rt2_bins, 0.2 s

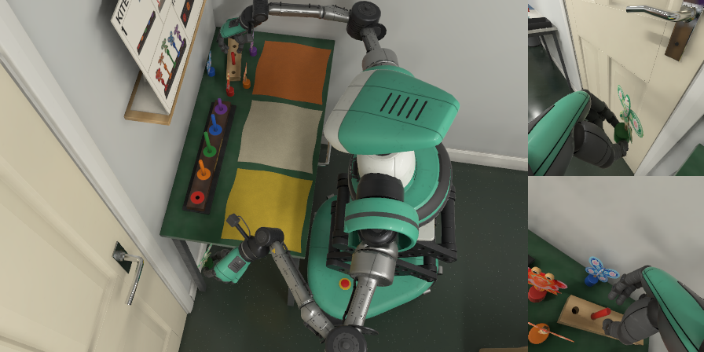R 584 -473 865, -1 0 -100, 100 -6 -1, 29, tips 15 25 125, 24 68 125, 6 69 126, -10 40 66, -21 39 59. L 516 304 883, 58 -22 -78, -37 -93 -1, 11, tips 15 -29 124, 15 -64 125, 6 -45 62, -10 -43 56, -22 -42 51. Base. Camera 278 706 2293, 8 -44 -89, -99 -14 -2

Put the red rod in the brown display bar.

0 129 128 119 128 128 128 179 128 128 128 128 128 128 128 128 128 128 128 128 128 128 128 128 128 128 128 128 128 255 128 128 128 128 128 128 128 128 128 128 128 128 128 128 128 128 128 128
